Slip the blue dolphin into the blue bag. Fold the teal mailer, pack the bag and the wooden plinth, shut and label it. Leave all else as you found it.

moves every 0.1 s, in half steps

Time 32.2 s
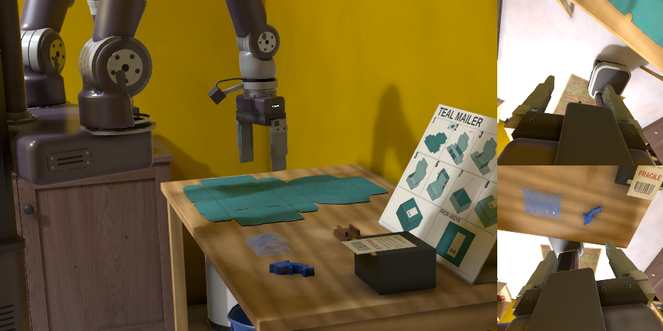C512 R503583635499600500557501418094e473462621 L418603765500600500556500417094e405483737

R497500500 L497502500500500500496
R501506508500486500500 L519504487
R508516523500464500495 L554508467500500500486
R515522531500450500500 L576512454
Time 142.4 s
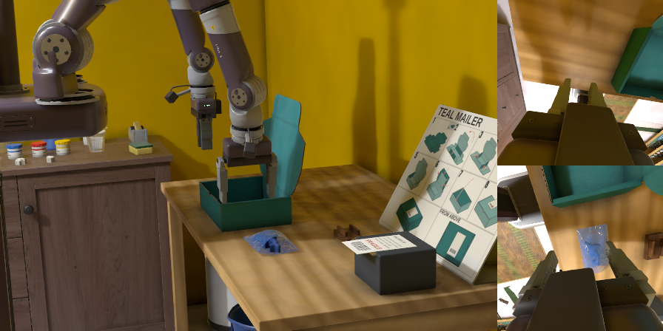C512 R498610680496599517597500525094e467491667 L471603787499600500525500403036e441480777

B524477499
B513486499
R499498512
hold
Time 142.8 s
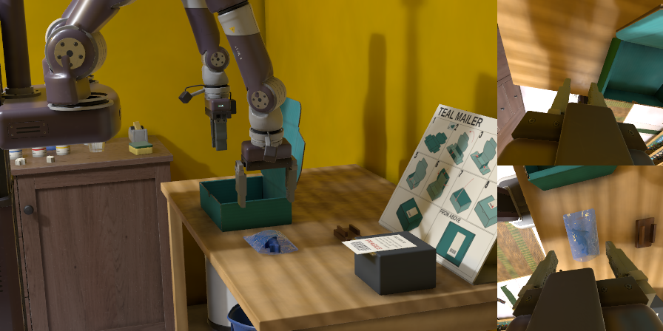C512 R505610672496598517597500525094e476491663 L478602779499600501525501403036e451481773

hold
hold
hold
hold
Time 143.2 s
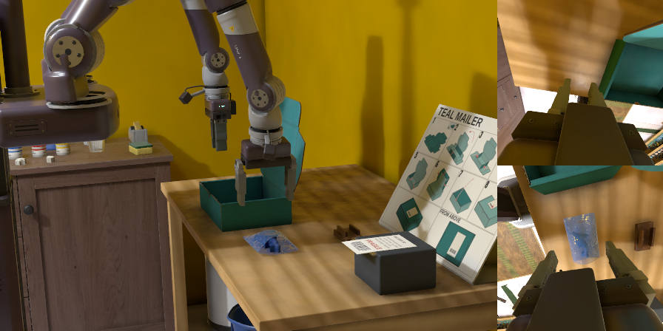C512 R505610674496599517597500525094e476491664 L478602781499600500525500403036e451482774

hold
hold
hold
hold
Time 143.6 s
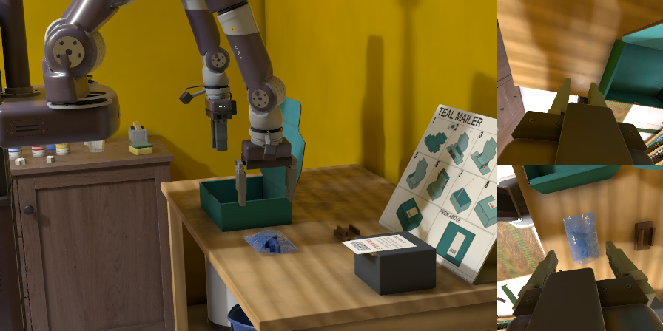C512 R505610674496599517597500525094e476491664 L478602781500600500525500403036e451482774

R502540494500498500500 Le494506498
R505578491
R503588490500498500500
R502580492501498498500
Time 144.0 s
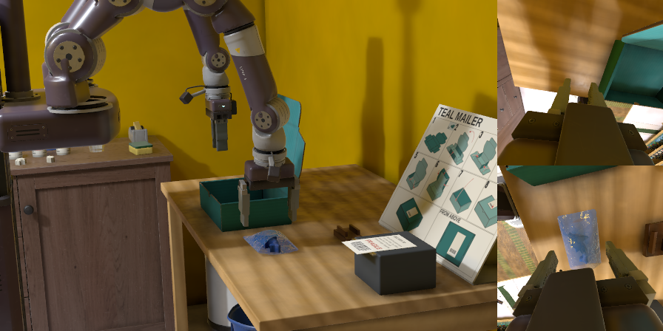C512 R506623673495598516597501526094e480503663 L479602781500600500525500403036e450482773

R497564495
R497542497
R498520499
R498506499
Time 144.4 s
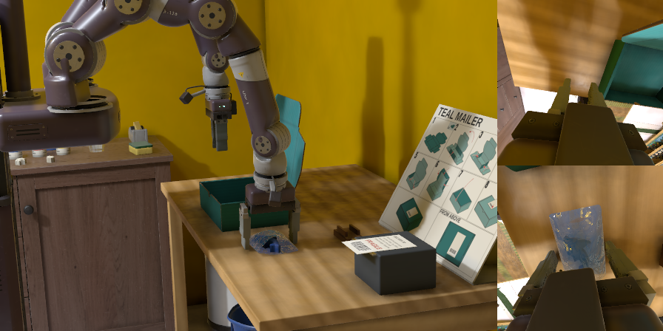C512 R506633672495598517596500526094e483512662 L478602781500600500525500403036e450482774

hold
R498498499500500500495
hold
R498498499500500500495
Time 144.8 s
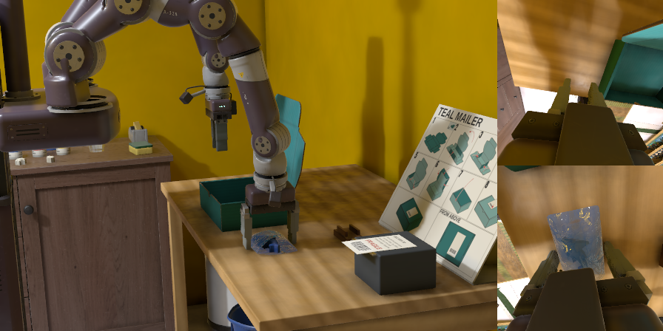C512 R506633672495599517596500526089e483512662 L478602781499600500525500403036e450482774

hold
R499500498500500500495
hold
R498500499500500500495
